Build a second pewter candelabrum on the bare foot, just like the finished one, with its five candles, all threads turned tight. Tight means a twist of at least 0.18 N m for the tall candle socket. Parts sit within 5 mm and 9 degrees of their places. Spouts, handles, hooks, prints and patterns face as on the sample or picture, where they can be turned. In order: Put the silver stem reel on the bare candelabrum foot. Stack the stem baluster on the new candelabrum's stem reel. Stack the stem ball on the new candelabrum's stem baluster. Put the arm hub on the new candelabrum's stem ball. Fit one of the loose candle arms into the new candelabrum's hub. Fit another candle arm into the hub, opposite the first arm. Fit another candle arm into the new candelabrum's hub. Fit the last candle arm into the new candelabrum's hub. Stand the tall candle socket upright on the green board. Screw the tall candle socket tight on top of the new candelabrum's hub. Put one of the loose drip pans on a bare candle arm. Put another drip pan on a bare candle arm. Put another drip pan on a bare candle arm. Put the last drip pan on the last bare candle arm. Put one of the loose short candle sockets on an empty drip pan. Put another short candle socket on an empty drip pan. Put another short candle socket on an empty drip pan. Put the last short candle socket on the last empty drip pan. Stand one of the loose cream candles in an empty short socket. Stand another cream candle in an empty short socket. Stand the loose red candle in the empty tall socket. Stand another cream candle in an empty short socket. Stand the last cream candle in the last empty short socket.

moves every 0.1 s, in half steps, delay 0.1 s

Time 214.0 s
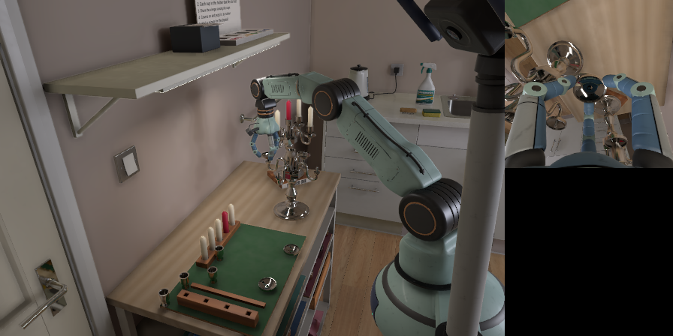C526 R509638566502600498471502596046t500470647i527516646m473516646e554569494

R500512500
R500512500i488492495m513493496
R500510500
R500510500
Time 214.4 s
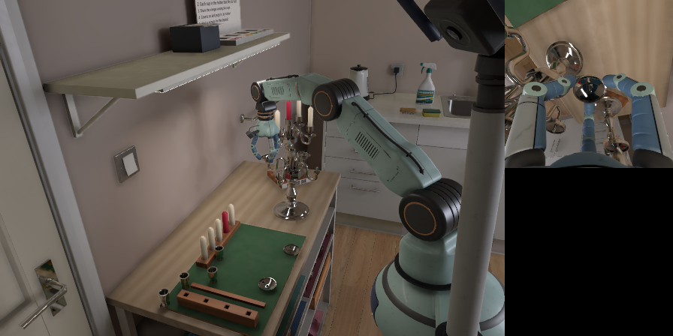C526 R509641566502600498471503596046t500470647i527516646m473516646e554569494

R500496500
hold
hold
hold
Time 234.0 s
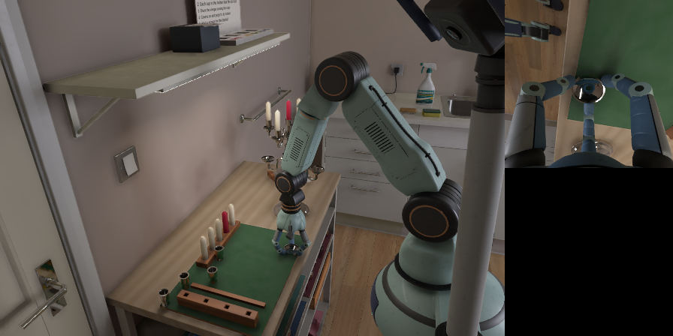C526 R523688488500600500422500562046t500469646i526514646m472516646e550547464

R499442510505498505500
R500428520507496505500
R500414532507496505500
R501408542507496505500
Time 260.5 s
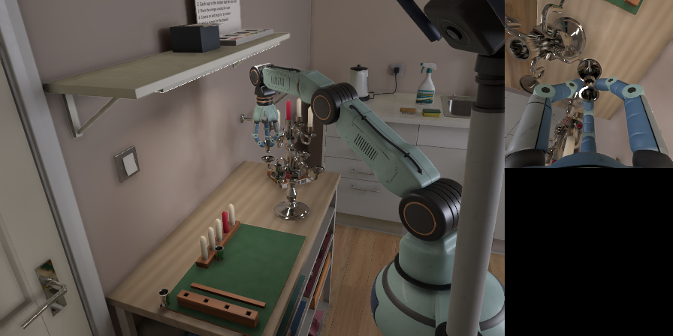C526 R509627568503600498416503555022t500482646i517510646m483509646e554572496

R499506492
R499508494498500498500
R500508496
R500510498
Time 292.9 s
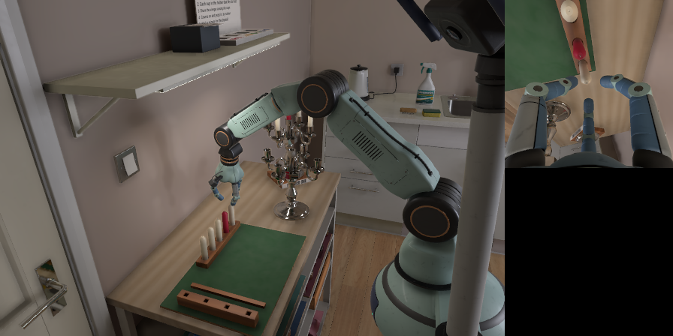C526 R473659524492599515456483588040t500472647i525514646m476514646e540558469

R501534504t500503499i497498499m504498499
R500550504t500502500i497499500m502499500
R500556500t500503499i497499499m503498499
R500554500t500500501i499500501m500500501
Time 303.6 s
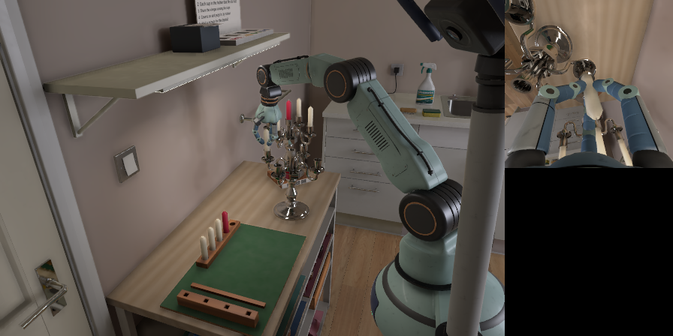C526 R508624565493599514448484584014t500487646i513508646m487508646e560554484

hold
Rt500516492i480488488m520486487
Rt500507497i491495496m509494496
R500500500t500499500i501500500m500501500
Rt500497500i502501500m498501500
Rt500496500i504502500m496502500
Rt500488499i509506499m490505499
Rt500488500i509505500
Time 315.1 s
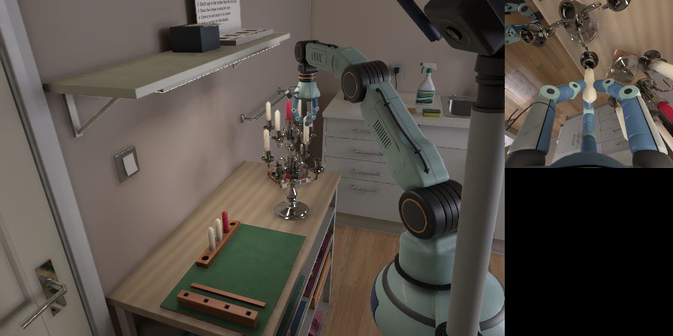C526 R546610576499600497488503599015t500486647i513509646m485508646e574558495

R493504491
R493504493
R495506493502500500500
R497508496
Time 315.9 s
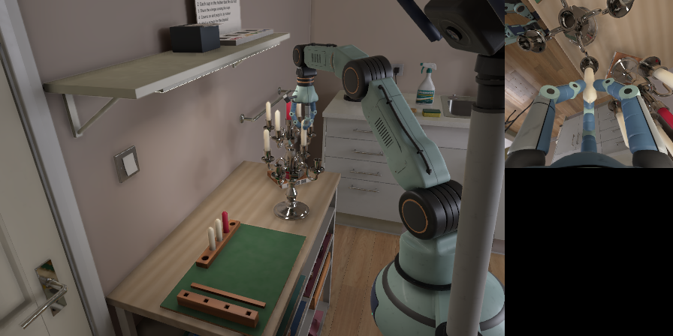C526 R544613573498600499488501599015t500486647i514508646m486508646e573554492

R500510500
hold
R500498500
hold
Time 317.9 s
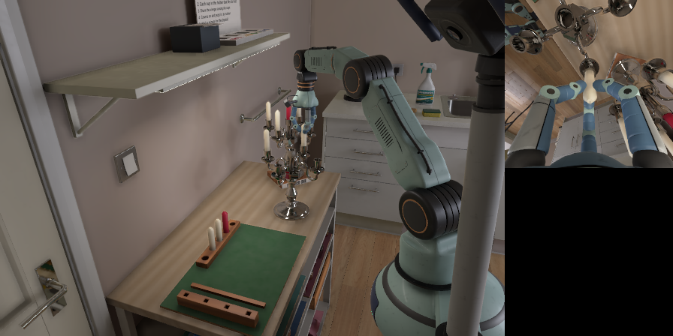C526 R544617573498600499488501599013t500487646i513508646m487508646e573554492

R500518500
R500516500
R500500502
R500500502
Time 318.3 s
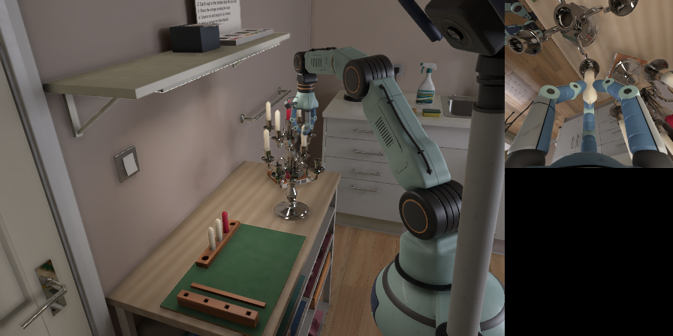C526 R544618573498600499488501599013t500487646i513508646m487508646e573554492

hold
hold
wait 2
Rt500513493i484491491m516490490
R500500500t500504498i495497498m505497498
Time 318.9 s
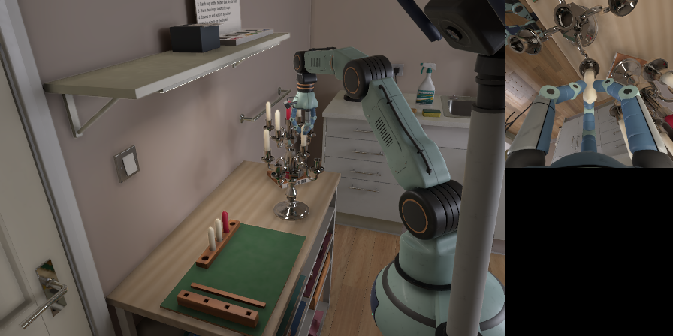C526 R544618573498600499488501599014t500487646i513508646m486508646e573554492

Rt500499500i501501500m499501500
Rt500497500i503502500m497502500
R500500500t500494500i504502500m496502500
Rt500488500i509505500m491505500
Ri507504500m493504500
Rt500494500i505502500m496502500
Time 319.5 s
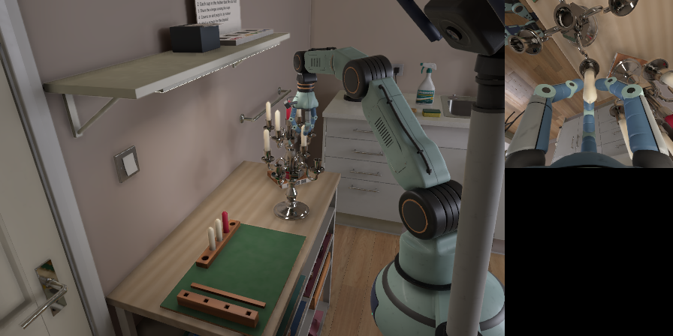C526 R544618573498600499488501599026t500480646i518511646m482511646e573554492

R500500498t500499500i501500500
R502500482
R502500466
R499498458
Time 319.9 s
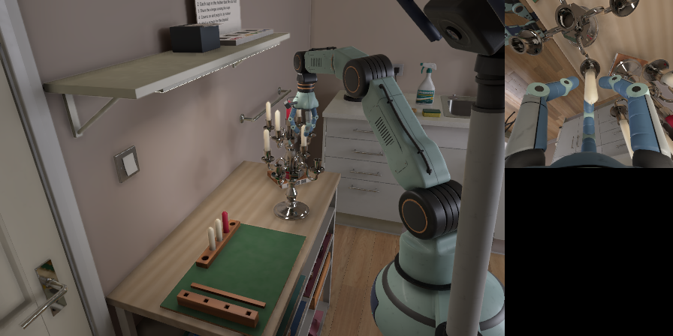C526 R544618572498600499488501599036t500474647i522513646m478513646e574553490

R491496457
R473496454498500498500
R454498448496500498500
R437502442496500498500
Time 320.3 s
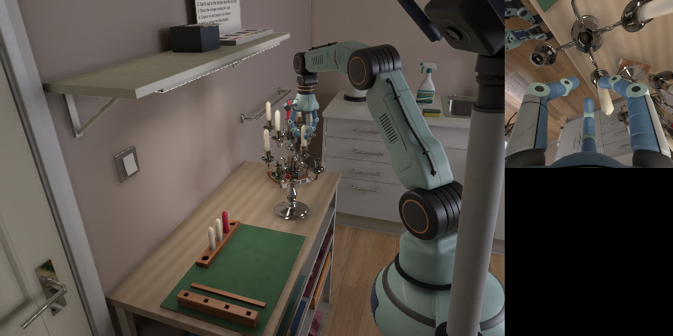C526 R542618562499600499488501599036t500474647i522513646m478513646e574546483

R423508434
R416514431496500498500
R414520433
R413530439
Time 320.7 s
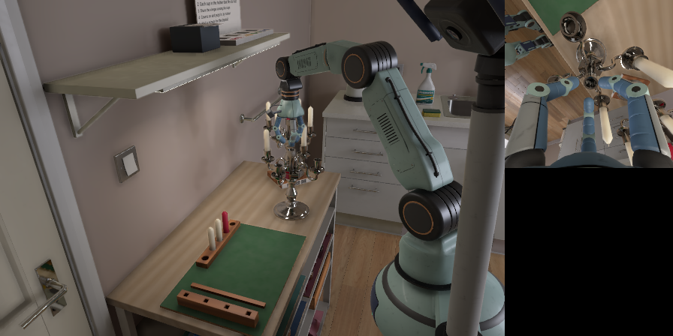C526 R526619548500600497488503599036t500474647i522513646m478513646e568544476

R414536443
R414544445498500500500
R414550447
R415554451500500500500
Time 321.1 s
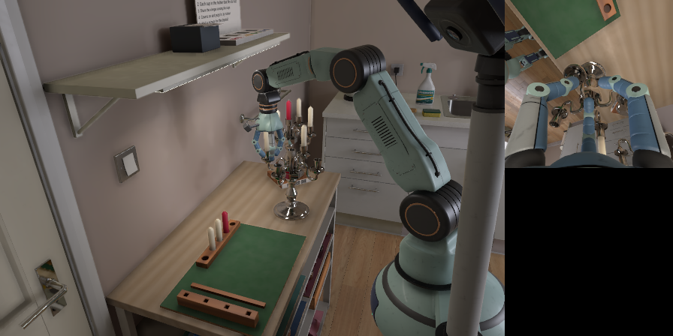C526 R507627535501600496488505599036t500474647i522513646m478513646e560545472

R417560456
R421564458502500502500
R422566460504500502500
R424568460
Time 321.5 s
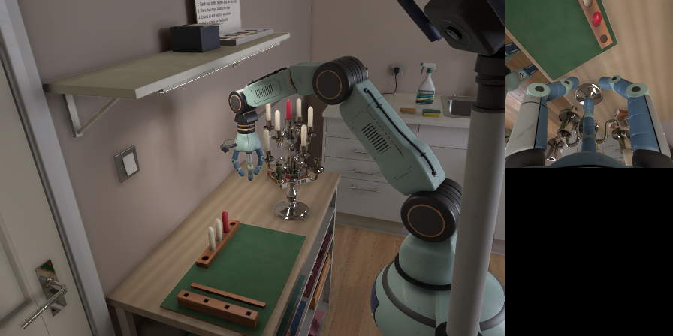C526 R489640525502600496488504599036t500474647i522513646m478513646e549552471

R428568461504500502500
R438560464504500502500
R450550468504500502500
R463536475
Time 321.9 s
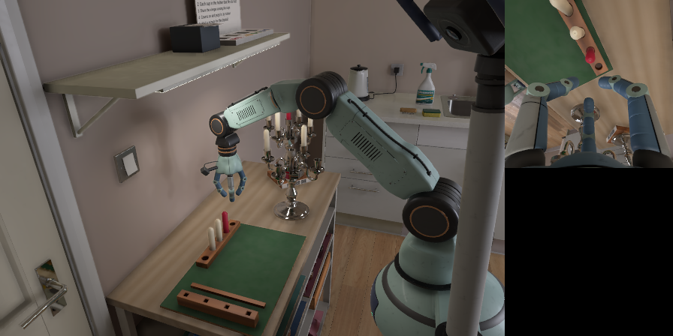C526 R474654517501600499489501599036t500474647i522513646m478513646e539560470

R474524481
R487512490
R496504498502500500500
hold
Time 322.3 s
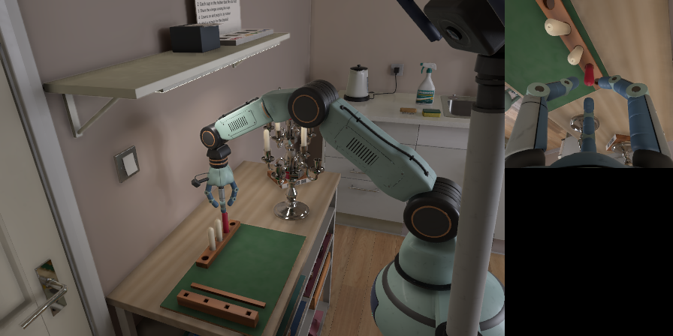C526 R468660513500600500489500599036t500474647i522513646m478513646e535564469

hold
R502514502m499501500
R503530504t500504499i496498499m504498499
R503540504t500502500i499499500m502499500
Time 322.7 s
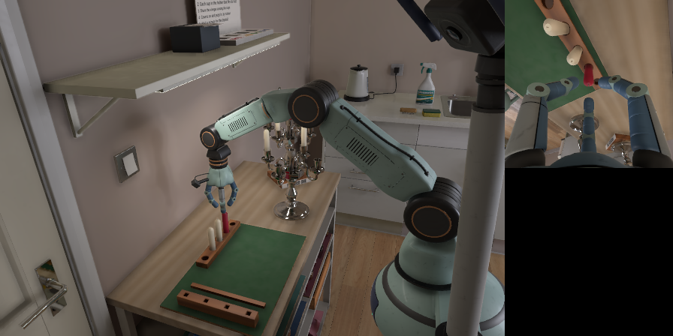C526 R468661513500600501489500599036t500474647i522513646m478513646e535564469

R502542502t500503499i497498499m503498499
R502536500t500499501i501501501m498501501
R500526500m499500501
R500514500i501501501
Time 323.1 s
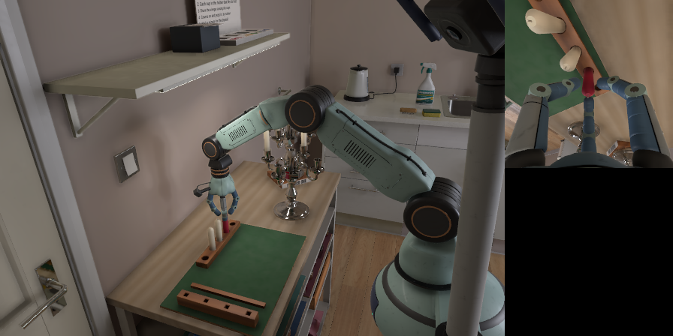C526 R468670513500600500488500599030t500477646i520511646m480512646e533568470

hold
Rm501500500
hold
Rt500506500i496497500m504498500
hold
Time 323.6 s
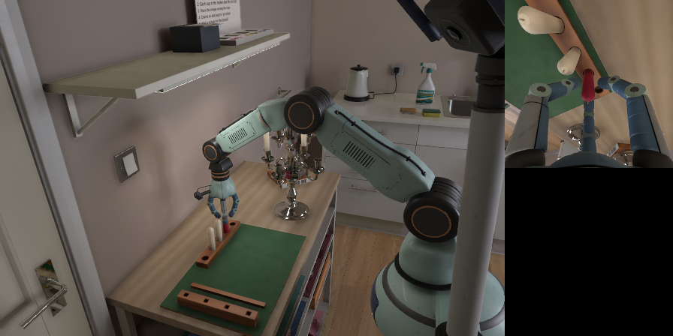C526 R468671513500600500488500599033t500476647i521512647m479512647e533569471

Rt500506500i496497500m504498500
Rt500506500i495498500m504497500
Rt500506500i495498500m504497500
Rt500506500i495498500m504497500
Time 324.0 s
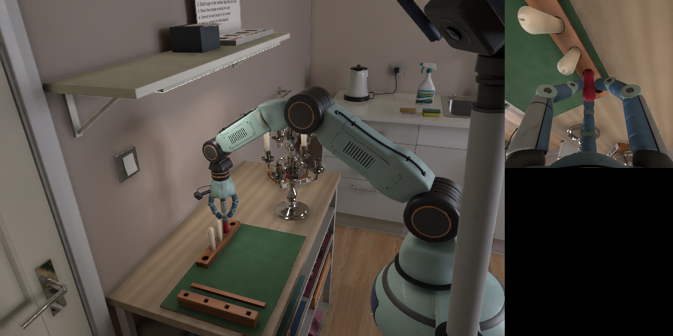C526 R468671513500600500488500599020t500484647i516509647m484509647e533569471

Rt500502499i499499499m501500499
Rt500504497i495496497m505497497
Rt500507496i492494495m509495495
Ri492495496
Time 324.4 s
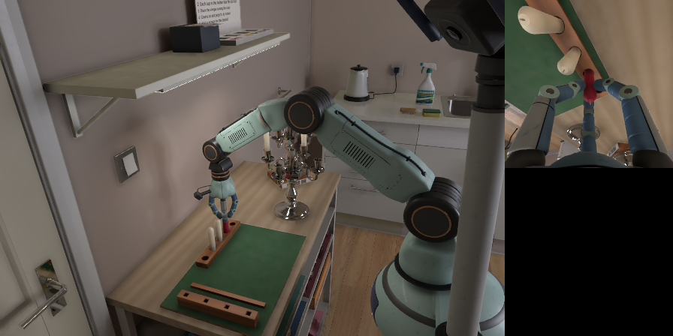C526 R468671513500600500488500599016t500486647i514509647m485509646e533569471

hold
hold
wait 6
R500494500
R500488500
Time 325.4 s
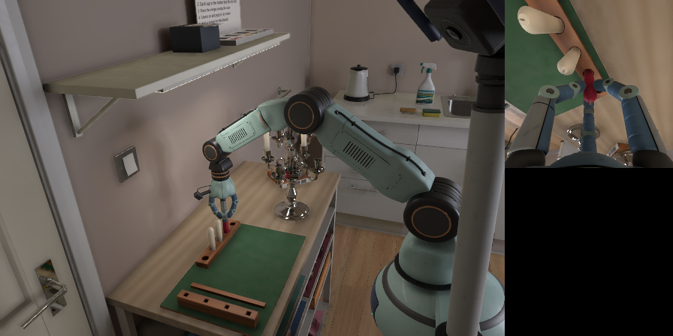C526 R468671513500600500488500599016t500486646i514508646m485508646e533569471

R500480500
R500472500
R500466500
R502462502
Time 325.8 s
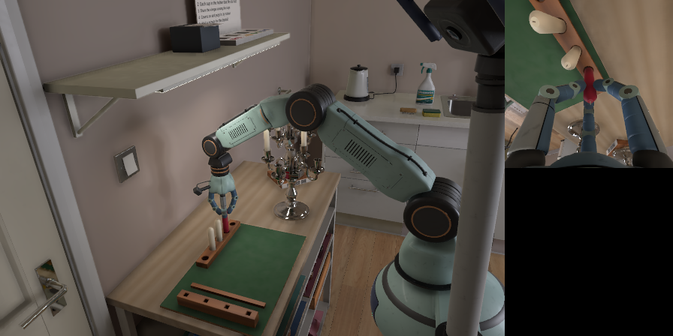C526 R468666513500600500488500599016t500486646i514508646m485508646e534567470

R507460507500498502500
R518456514
R533446526500500504500
R542434533
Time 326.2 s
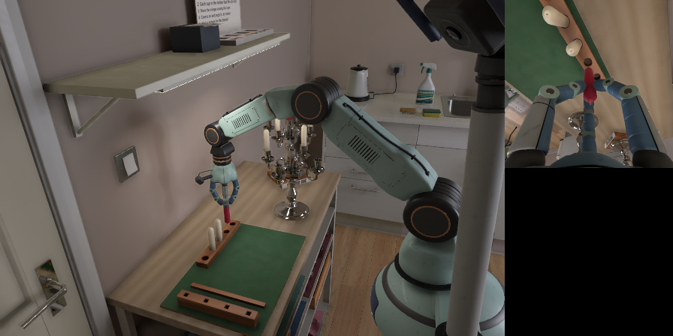C526 R471657516499600501488499599016t500486646i514508646m485508646e537562469

R553426541500500504500
R559424544501500504500
R563422546
R563422546500500502500
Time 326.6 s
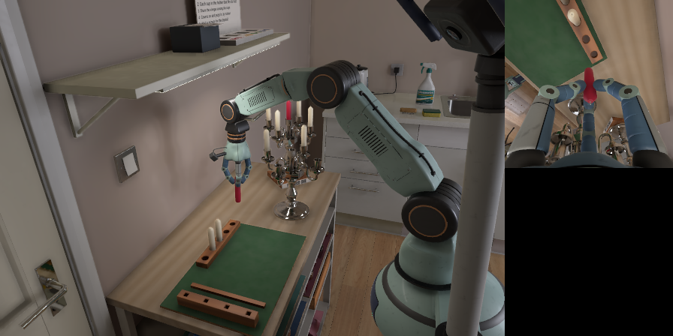C526 R483641525495600501488498599016t500486646i514508646m485508646e547553470

R563424546
R567426547
R569430547
R571432545
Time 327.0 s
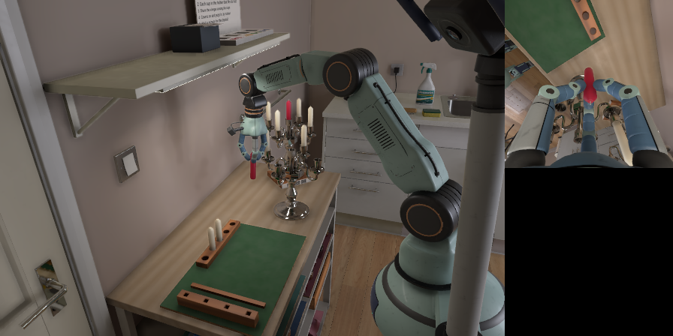C526 R497625535494600501488498599016t500486646i514508646m485508646e557546471

R573432545500500496500
R575436546499500496500
R577444546499500496500
R579450546499500494500
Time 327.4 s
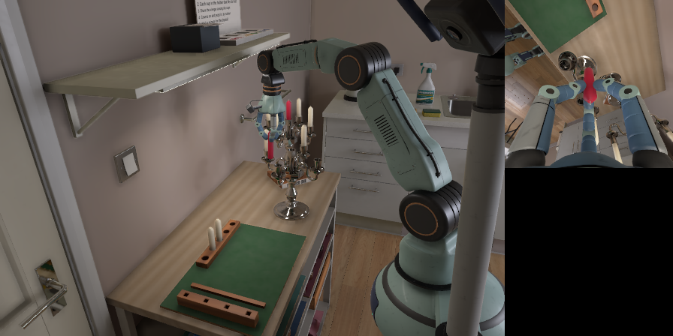C526 R513610545496600500488499599015t500486646i514508646m485508646e564543473

R574466539499500494500
R567484532499500494500t500505498m508497497
R552500522
R535510514499500496500
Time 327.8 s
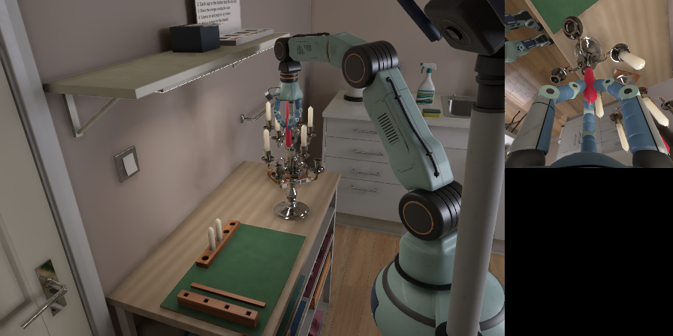C526 R529604553500600499488501599016t500486647i514508646m485509646e569543476

R517508508
hold
R500502500
hold
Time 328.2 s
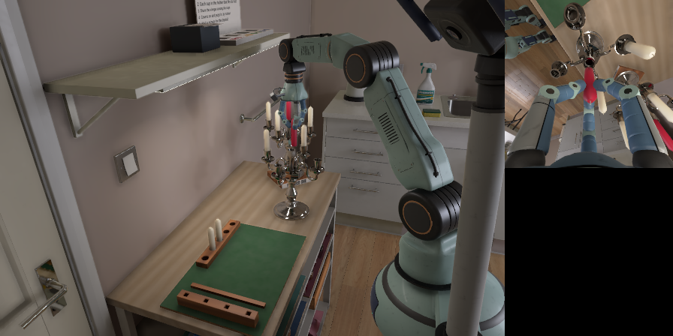C526 R532606554501600499488502599016t500486647i514508646m486509646e571544477

hold
R496500498502500500500
R493502493
R493502491502500502500
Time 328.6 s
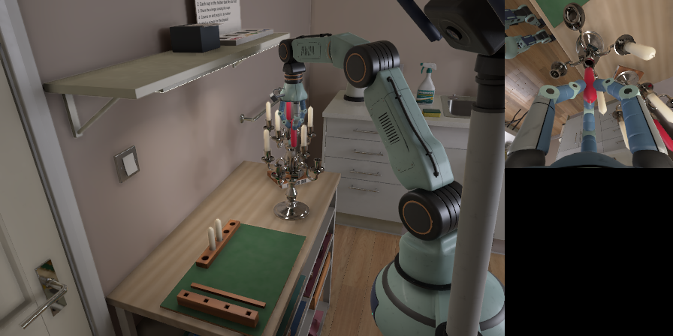C526 R532606554501600499488501599016t500486647i514508646m486509646e571543477

R493504491
R495506493502500500500
R495508495502500500500
R496508498
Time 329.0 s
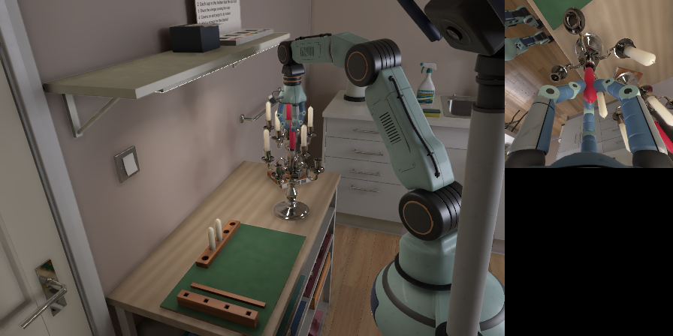C526 R530607552500600501488499599016t500486647i514508646m486509646e571542475

R498510498502500500500
R498510498i492496496m507495496
R500510500
R500510500
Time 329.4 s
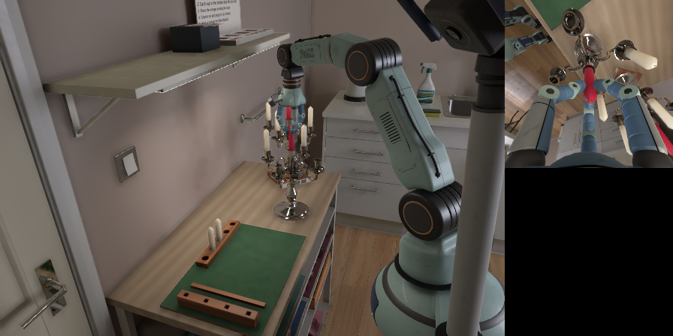C526 R530609552500600502488498599016t500486647i514508646m485508646e571542474

R500510500
R500500500
hold
hold
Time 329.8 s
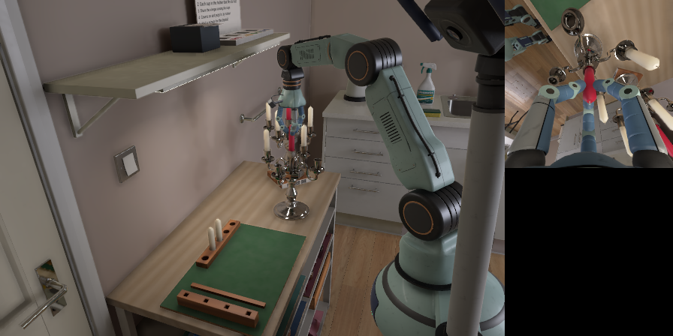C526 R530610552500600502488498599015t500486647i513508646m485508646e570542474

hold
Rt500506497m508497497
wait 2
Rt500511495i487492493m515493493
Rt500517490i479487486m522488486
R500502500t500519490i477486485m524487485
R500506500
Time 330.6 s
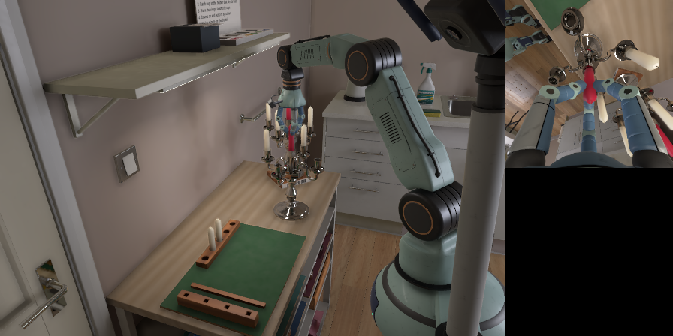C526 R530610552500600502488498599014t500487646i513508646m486508646e571542474

R500510500
R500514500
R500516500i478486485
R500516502
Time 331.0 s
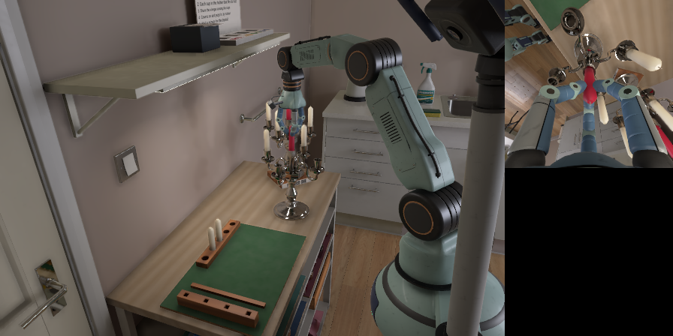C526 R530611552500600502488498599014t500487646i513508646m486508646e570542474

R500518502
R500518500
R500518500
R500518502
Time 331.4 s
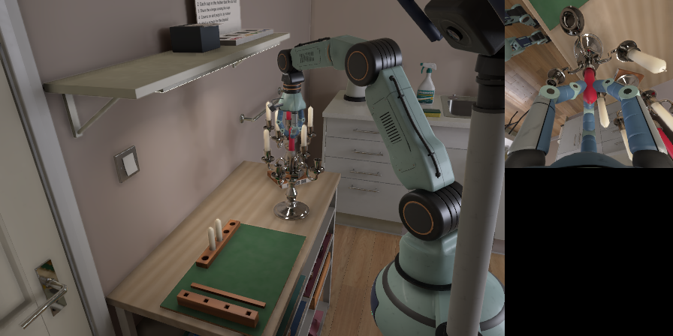C526 R530613552500600502488498599014t500487646i513508646m486508646e570542474

R500518502
R500518500
R500500502
R500500502
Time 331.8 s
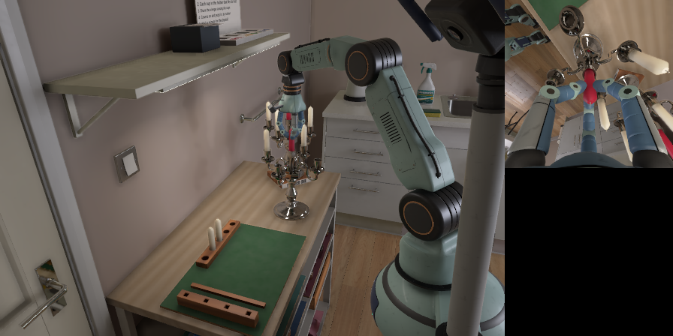C526 R530614552500600502488498599013t500487646i513508646m486508646e570542474

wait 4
R500500500t500512493i485491491m515491491
Rt500503498i496498498m504498498
Rt500498500i501501500m499501500
Rt500497500i503502500m497502500
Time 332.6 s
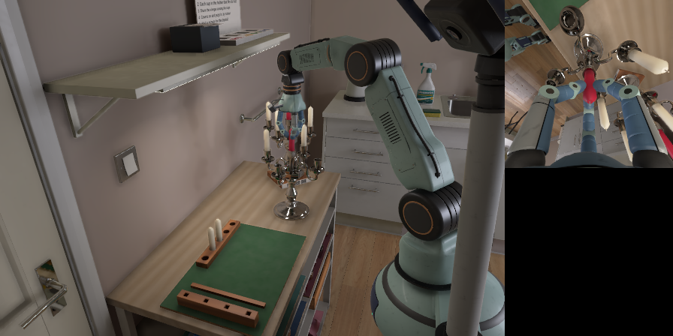C526 R530614552500600502488498599015t500486646i514508646m485508646e570542474

R500500500t500492500i505503500m495503500
Rt500488500i510505500m491505500
R500500498t500492500i506503500m494504500
R502500484t500496500m497502500
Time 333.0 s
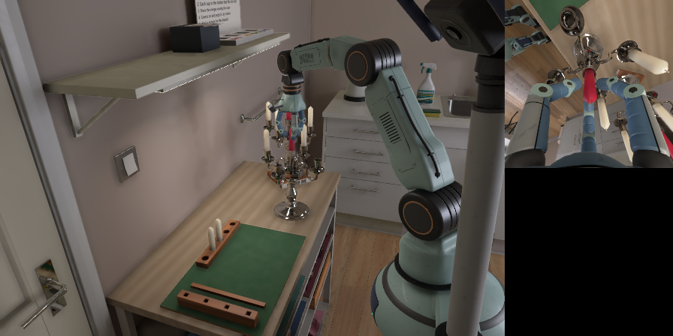C526 R530614552500600502488498599032t500476646i520512646m479512646e570542474

R502500468
R501500458
R497502457
R481510457500502500500
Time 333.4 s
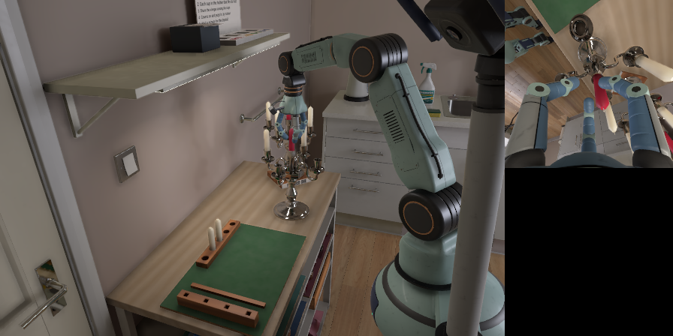C526 R530614545500600502488498599035t500475646i522513646m477513646e572539470

R461518457
R442526450498502500500
R428532443498502500500
R421538442500502500500
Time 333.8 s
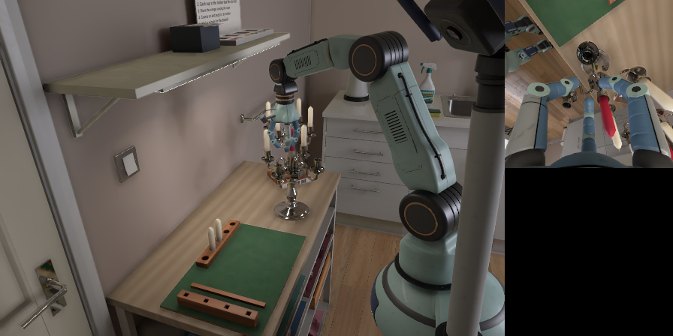C526 R521618535500600501489499599035t500475646i522513646m477513646e570537465

R419540442500504502500
R418542444
R418544444498502500500
R418544446498502500500
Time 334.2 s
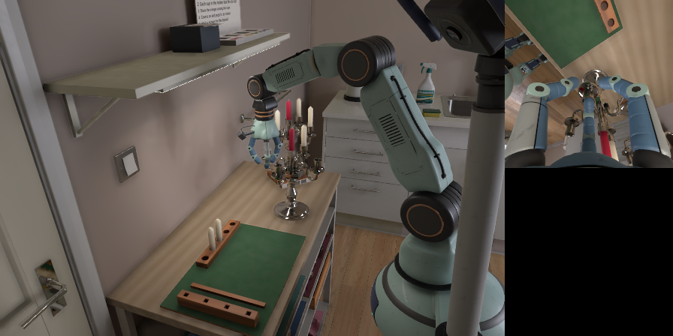C526 R503627522500600502491498600035t500475646i522513646m478513646e563539462

R418546446
R420548446500502502500
R424548446500504502500
R424550448
